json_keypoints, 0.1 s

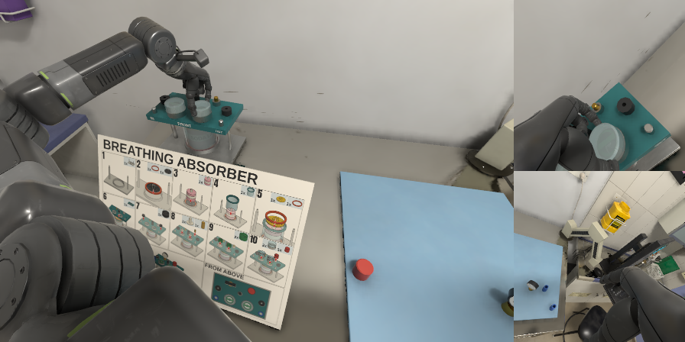R 363 -387 484, 0 0 -100, 100 0 0, 96, tips 15 -12 123, 21 106 124, 4 106 125, -13 107 122, -28 104 102. L 417 588 189, -2 0 -100, -95 -31 2, 39, tips 17 -7 125, 15 -78 125, 6 -45 63, -10 -42 56, -22 -42 51. Base. Head 41 45. Camera 50 54 550, 53 47 -71, 66 -75 0
{"right": {"points": [362.5, -386.8, 603.7, 304.7, -386.7, 483.6, 420.7, -386.7, 483.8], "thumb": [15.0, -12.1, 123.1], "index": [21.1, 105.7, 124.2], "middle": [4.0, 106.3, 125.3], "ring": [-12.5, 106.7, 121.6], "little": [-28.1, 104.4, 102.2]}, "left": {"points": [419.2, 588.6, 308.9, 389.2, 578.9, 189.4, 445.4, 597.3, 188.5], "thumb": [17.2, -7.3, 124.9], "index": [15.2, -77.6, 125.3], "middle": [6.3, -45.1, 62.9], "ring": [-10.4, -42.0, 56.1], "little": [-21.9, -41.6, 50.6]}, "base": [0.0, 0.0, 0.000], "head": [0.720, 0.787]}

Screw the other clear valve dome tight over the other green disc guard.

{"right": {"points": [362.8, -386.8, 603.7, 304.7, -386.8, 483.7, 420.7, -386.8, 483.7], "thumb": [14.9, -12.0, 123.1]}, "left": {"points": [427.1, 610.4, 311.9, 401.5, 602.2, 192.1, 450.4, 618.2, 191.6], "thumb": [16.5, -12.8, 124.7], "index": [15.3, -82.1, 125.1], "middle": [6.4, -44.4, 62.7], "ring": [-10.6, -42.2, 55.9], "little": [-21.5, -41.6, 50.6]}, "base": [0.0, -0.1, 0.000]}
